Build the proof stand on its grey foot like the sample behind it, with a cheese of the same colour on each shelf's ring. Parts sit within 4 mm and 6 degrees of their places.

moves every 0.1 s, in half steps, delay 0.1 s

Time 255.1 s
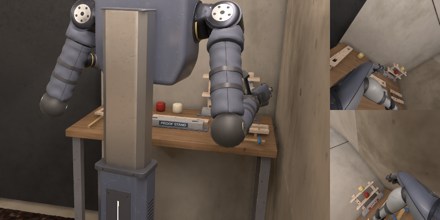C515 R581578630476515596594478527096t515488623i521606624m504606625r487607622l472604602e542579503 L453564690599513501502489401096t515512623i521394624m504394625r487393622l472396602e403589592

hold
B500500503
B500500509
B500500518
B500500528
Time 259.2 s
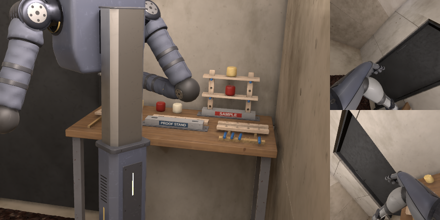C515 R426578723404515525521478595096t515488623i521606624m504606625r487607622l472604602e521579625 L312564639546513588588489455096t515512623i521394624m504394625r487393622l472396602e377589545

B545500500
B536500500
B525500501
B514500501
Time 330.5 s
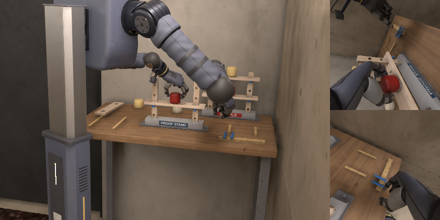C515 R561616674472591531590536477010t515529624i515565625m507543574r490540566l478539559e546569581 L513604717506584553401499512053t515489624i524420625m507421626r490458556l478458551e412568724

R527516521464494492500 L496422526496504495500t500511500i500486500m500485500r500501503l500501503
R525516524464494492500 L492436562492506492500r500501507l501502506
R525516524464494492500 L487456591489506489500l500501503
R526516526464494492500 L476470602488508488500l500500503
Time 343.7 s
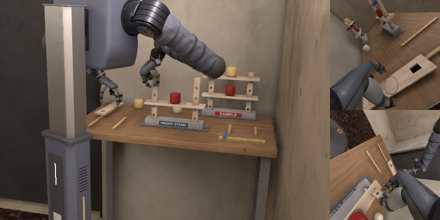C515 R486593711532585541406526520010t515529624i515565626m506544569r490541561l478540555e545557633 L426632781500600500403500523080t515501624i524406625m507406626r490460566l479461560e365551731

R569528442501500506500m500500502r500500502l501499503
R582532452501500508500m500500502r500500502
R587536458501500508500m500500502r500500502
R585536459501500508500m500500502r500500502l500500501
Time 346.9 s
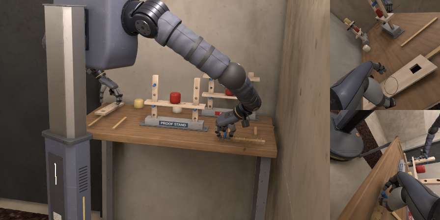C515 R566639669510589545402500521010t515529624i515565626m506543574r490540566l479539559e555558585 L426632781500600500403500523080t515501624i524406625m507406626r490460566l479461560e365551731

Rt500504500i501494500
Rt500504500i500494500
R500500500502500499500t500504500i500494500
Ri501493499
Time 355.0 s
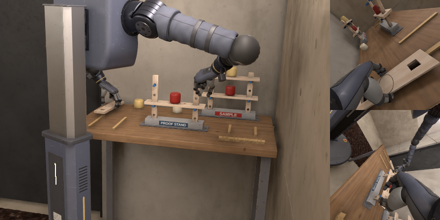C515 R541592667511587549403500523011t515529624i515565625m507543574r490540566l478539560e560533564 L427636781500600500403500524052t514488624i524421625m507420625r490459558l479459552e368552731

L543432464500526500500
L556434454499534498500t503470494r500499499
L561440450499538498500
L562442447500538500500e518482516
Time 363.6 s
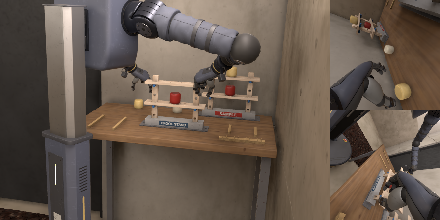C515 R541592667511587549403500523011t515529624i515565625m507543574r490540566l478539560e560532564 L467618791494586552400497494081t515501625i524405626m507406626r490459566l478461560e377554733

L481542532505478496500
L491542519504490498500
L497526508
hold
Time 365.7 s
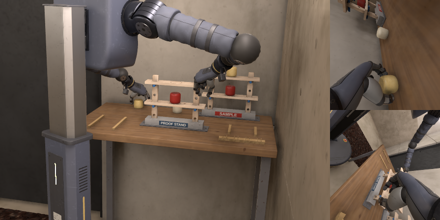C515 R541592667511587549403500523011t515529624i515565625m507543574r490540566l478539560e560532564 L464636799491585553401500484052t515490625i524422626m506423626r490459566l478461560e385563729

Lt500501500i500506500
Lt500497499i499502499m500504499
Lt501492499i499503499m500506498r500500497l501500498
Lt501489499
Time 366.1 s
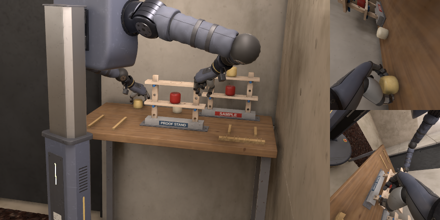C515 R541592667511587549403500523011t515529624i515565625m507543574r490540566l478539560e560532564 L464637799491585553401500484050t515490624i524425625m506424625r490459566l478461559e385563729

L500496500i500505499m500505499l501499497
L501478497i500505500r500500497
L505456491l501500498
L517440473500504500500r500500497l500500498
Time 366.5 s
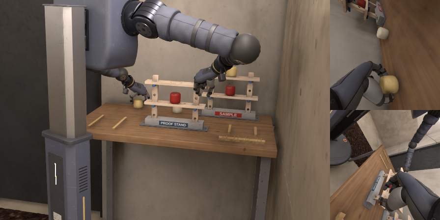C515 R541592667511587549403500523011t515529624i515565625m507543574r490540566l478539560e560532564 L464635798491585553401500484048t516488624i524425625m507425625r490459563l479460557e384562729

L529434451500506500500
L541434433500506500500t500490499r500500497l500500498
L545440426500506500500
L546440424500506500500r499499497l500499498e501496502
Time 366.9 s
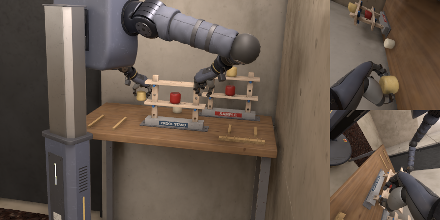C515 R541592667511587549403500523011t515529624i515565625m507543574r490540566l478539560e560532564 L471620786494585553401500488048t516488624i524425626m507425625r491459559l479460554e379560730

L546440424500506500500e507494506
L546438426500508500500
L545436426500508500500t499491500i499505499r500499498l500499498
L545434426500506500500
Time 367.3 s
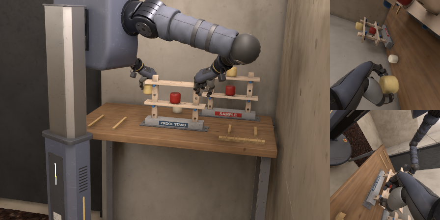C515 R541592667511587549403500523011t515529624i515565625m507543574r490540566l478539560e560532564 L480608772496584554400500492048t516488624i524425626m507425625r490459557l478459552e380560730

L545434428500506500500
L544434429498506501500
L543434427498506501500
L545436426500508500500
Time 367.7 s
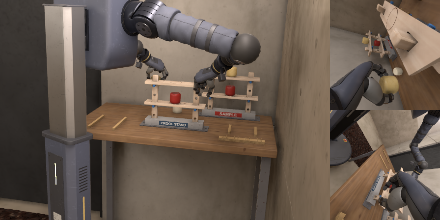C515 R541592667511587549403500523011t515529624i515565625m507543574r490540566l478539560e560532564 L490594756499584554400500497048t515488625i524425625m507426625r490458556l478458551e387560732

L546440426500508500500
L548444423500508500500
L550448420500508500500
L551454417500506500500
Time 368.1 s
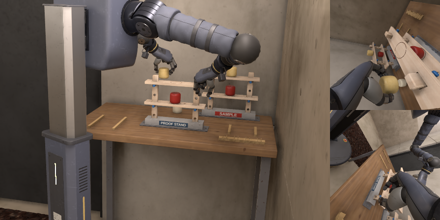C515 R541592667511587549403500523011t515529624i515565625m507543574r490540566l478539560e560532564 L501579737502584554400500504048t515488625i524425625m507426625r490458556l478458551e405560732

L549464416500506500500
L546486424500508500500e565498485
L537506439500506500500
L520526465
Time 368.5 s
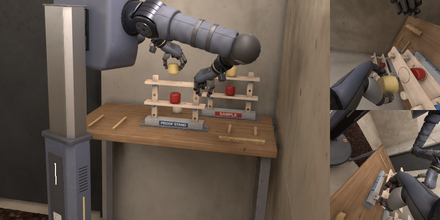C515 R541592667511587549403500523011t515529624i515565625m507543574r490540566l478539560e560532564 L511573721505584554400500508048t515488625i524425625m507426625r490458556l478458551e417559730

L506536489t501490499r500499500
L500526500
hold
hold
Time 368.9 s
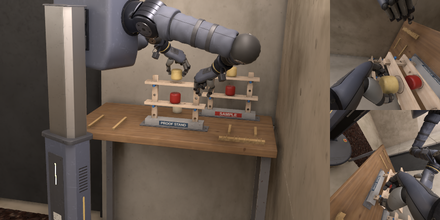C515 R541592667511587549403500523011t515529624i515565625m507543574r490540566l478539560e560532564 L514579717505584554400500509048t515488625i524425625m507425625r490457556l478458551e419562727

L499498498
hold
hold
L498506501
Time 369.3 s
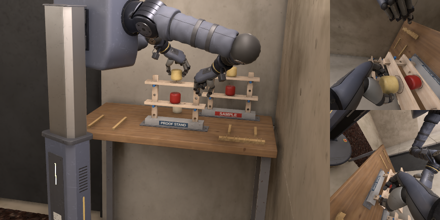C515 R541592667511587549403499523011t515529624i515565625m507543574r490540566l478539560e560532564 L514579717505584554400500509048t515488625i524425625m507425625r490457556l478458551e419562727

L497510503
L499510503
L500508500
L499506498
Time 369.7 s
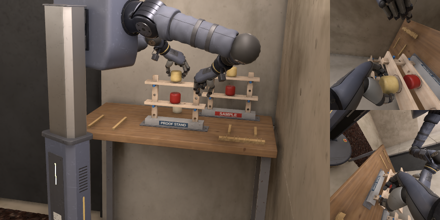C515 R541592667511587549403500523011t515529624i515565625m507543574r490540566l478539560e560532564 L513581717505584554400500509048t515488625i524425625m507425625r490457556l478458551e418563727

L500504500
hold
hold
Lt500493499i500503499m499503499
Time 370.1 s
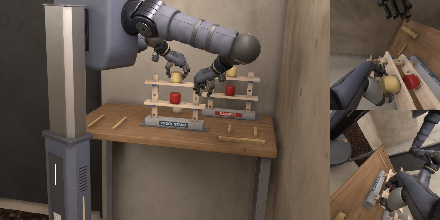C515 R541592667511587549403500523011t515529624i515565625m507543574r490540566l478539560e560532564 L513582717505584554400500509048t515488624i524425625m506425625r490457556l478458551e418563726

L500502500t500498500i500501500m500501500
Lt500501500i500499500m500499500
Lt500502500i500498500m501498500
Lt500503500i500497500m500496500
L499498498t500504500i500495500m500496500
L498480494t500508500i500488500m500488500r500500503l500501504
L496456491t500504500r500501504l500501503
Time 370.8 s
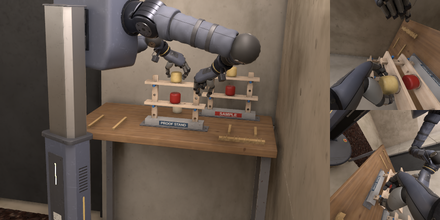C515 R541592667511587549403500523011t515529624i515565625m507543574r490540566l478539560e560532564 L513582717505584554400500509057t515492624i524420625m507421625r490457556l478458551e418563726

L492432492m500492500r500502507l501502506
L484418498r500501504l500500503
L472416521r500499503l500500503
L459422541498500501500r500500502l500500502
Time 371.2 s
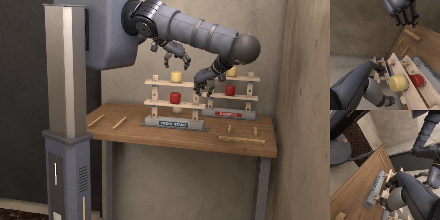C515 R541592667511587549403499523011t515529624i515565625m507543574r490540566l478539560e560532564 L512569716505584554400501509070t515496624i524411625m507411625r490459562l478460556e421559729

L451426554
L452428555
L452428555r500500502l501500501
L453428553r500500502
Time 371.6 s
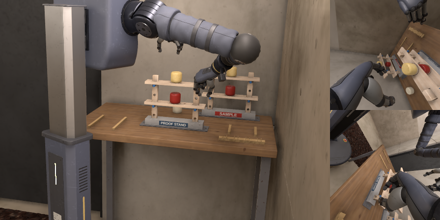C515 R541592667511587549403500523011t515529624i515565625m507543574r490540566l478539560e560532564 L501550728505585553400500510070t515496624i524411625m507411625r490459564l478460558e413548737

L455430552r500501501
L458436549r500501501l500501501
L466450538
L477466527
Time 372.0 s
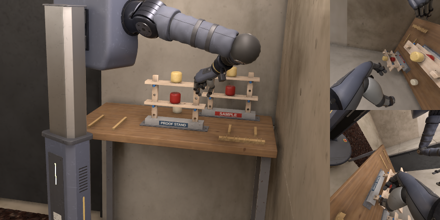C515 R541592667511587549403499523011t515529624i515565625m507543574r490540566l478539560e560532564 L491535739506585553400501510070t515496624i524411625m507411625r490460566l479461559e407541741

L488482514
L497494503
hold
hold
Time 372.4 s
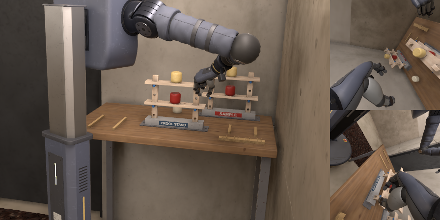C515 R541592667511587549403499523011t515529624i515565625m507543574r490540566l478539560e560532564 L489532741505585553400500510070t515496624i524411625m507411625r490460566l479461560e406539742

hold
hold
hold
hold
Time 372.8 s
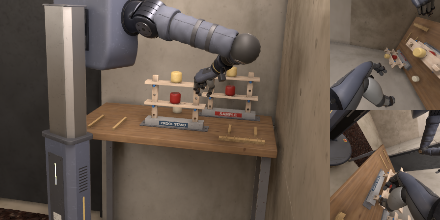C515 R541592667511587549403500523011t515529624i515565625m507543574r490540566l478539560e560532564 L489532741505585553400500509070t515496624i524411625m507411625r490460566l479461560e406539742

hold
hold
L500500500
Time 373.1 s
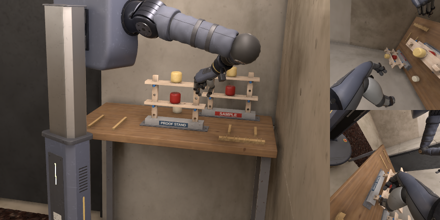C515 R541592667511587549403500523011t515529624i515565625m507543574r490540566l478539560e560532564 L489532741505585553400500509070t515496624i524411625m507411625r490460566l479461560e406539742

done
